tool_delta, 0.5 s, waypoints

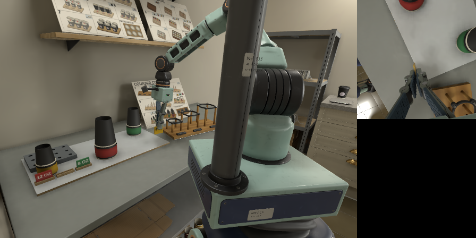R -78 326 852, -7 100 -5, -59 0 80, 3. Camera 445, 1 33 95, 100 -4 0

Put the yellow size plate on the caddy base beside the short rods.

R381525510500499495497
